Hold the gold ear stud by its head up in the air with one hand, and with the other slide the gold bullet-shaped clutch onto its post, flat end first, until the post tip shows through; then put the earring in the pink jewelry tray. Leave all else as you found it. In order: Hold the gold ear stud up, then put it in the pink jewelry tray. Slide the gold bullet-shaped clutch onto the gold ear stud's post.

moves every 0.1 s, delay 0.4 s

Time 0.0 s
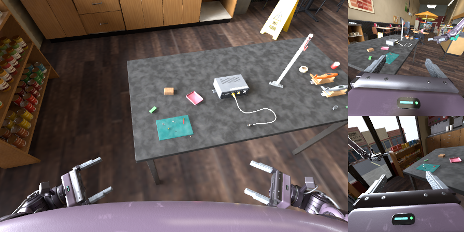C557 R569663290411507545545522587110e627579225 L441659292586507551551498414110e375577226

R500499499 L500499499
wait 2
Re501500500 Le499500501
Re502501500 Le498501501
Re503501500 Le497501502
Re503500501 Le497500503
Re503500501 Le497500503
Re503501501 Le497501503
Re504501502 Le496501505
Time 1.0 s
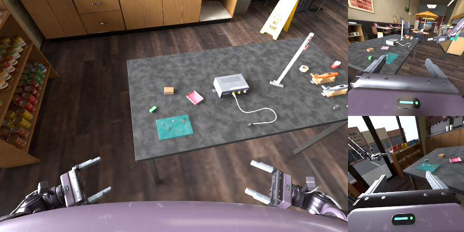C557 R569661290411507545545522586110e627578226 L441657292586507551551498414110e374575226

Re505501503 Le496500506
R500499499e505501504 Le496500508
Re504500506 L500498499e496500510
Re504500507 Le496500511
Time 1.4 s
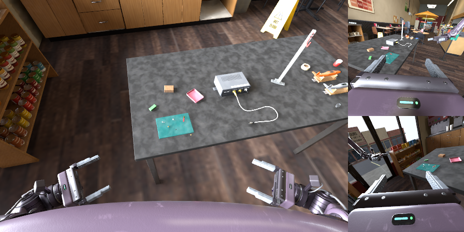C557 R569657290411507545545522586110e628574226 L441653292586507551551498414110e373571228

Re504501510 Le497501513
Re504501513 Le497501515
Re503500515 Le498501516
Re502501518 Le499501518
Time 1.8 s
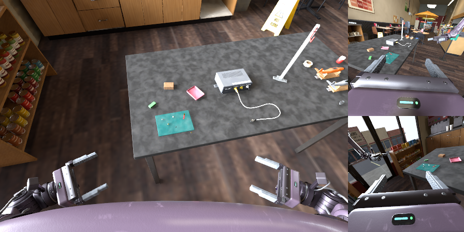C557 R569650290411507545545522586110e630567228 L441646292586507551551498414110e371564231

Re501501522 Le500501520
Re500502525 Le502502521
Re498503525 Le503502521
Re497503523 Le504502519
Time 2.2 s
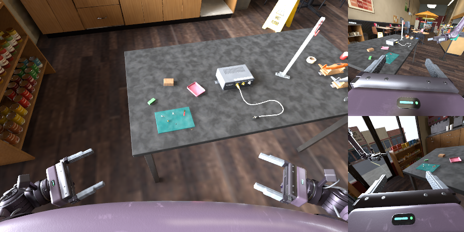C557 R569643290411508545545522586110e632560234 L441638292586507551551498414110e370557238

Re496503521 Le505503517
Re495504519 Le506503516
Re494504518 Le507503516
Re494504516 Le507503515
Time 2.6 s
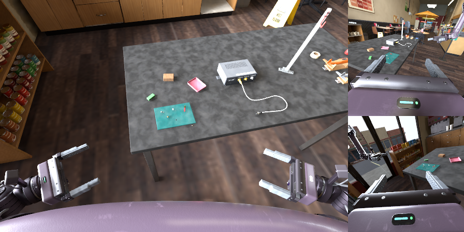C557 R569633290411508545545522586110e632551245 L441629292586507551551498414110e371547247

Re494504513 Le507503511
Re494504511 Le507503510
Re494503507 Le507503509
Re496502500 Le508503508
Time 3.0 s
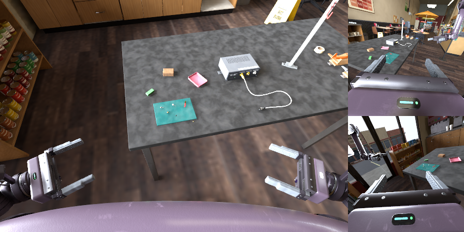C557 R569622290411508545545522586110e630541254 L441618291586507551551498414110e373537255

Re496501496 Le508504508
Re496501495 Le508503504
Re495501495 L500500499e507501498
Re494502495 Le507501495
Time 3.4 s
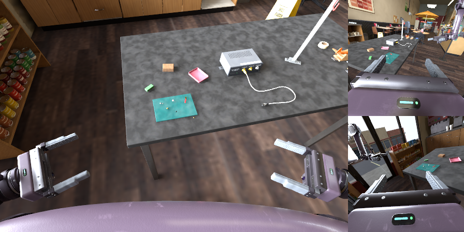C557 R569614290411507545545522586110e627534259 L441610291586507551551498414110e377530260

Re494502495 Le508501495
Re494502495 Le507501495
Re495502495 Le506501494
Re496502494 Le504501493
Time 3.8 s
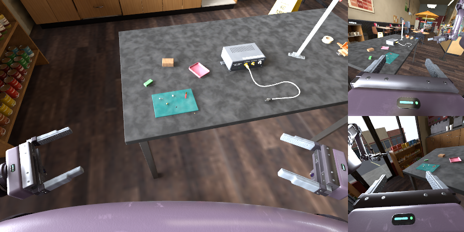C557 R569605290411507545545522586110e625525258 L441601291586507551551498414110e380522262

Re497502494 Le504501494
Re497502495 Le503501495
R499501499e498502496 Le503501496
Re499502497 L500501499
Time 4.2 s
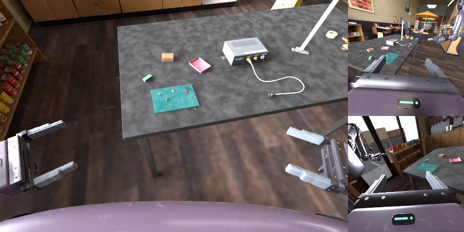C557 R569597290411507545545522586110e622518256 L441593291586507551551498414110e384514260

hold
Re499501498 Le501501497
hold
hold
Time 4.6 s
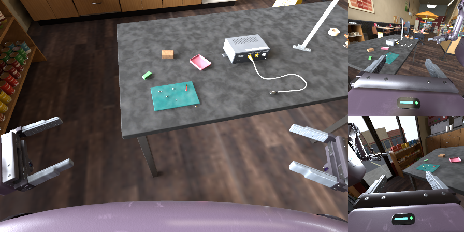C557 R569594290411507545545522586110e621515253 L441589292586507551551498414110e386510258

hold
R500500499
hold
R499501500500500499460 L501501500500500500460
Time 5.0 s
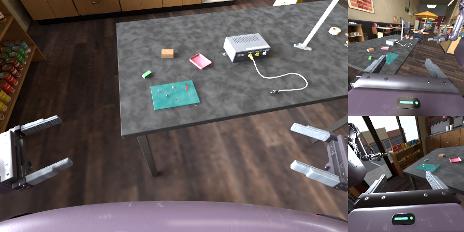C557 R569593290411507545545522586110e620514253 L441588291586507551551498414110e386509257

R493505506498501497460e497494499 L507505507499500502460e501497497
R486509514496502494460e494489496 L515511515497499505460e502494492
R479514522494503490500e491485495 L523516523495499508500e501494489
R473519528492504487460e488483502 L528521529494499510460e501496496
R470521530491505485468 L530523532493498511471e501501506
R470522531491505485500 L531524533492497511500e500505512
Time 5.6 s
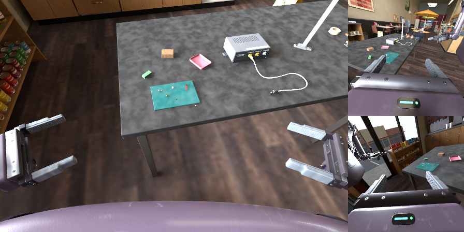C557 R566594293412511546547522585110e619513253 L443590294586510551551498414110e386509256

R470522531492505485500e496497505 L531523533492498511500e499509516
R471522531492506485464e501504503 L531523533493498511464e500512521
R472521530492507485500e505511508 L531523532493497511500e503514528
R472521531492507485500 L530523533493497511500e511511536
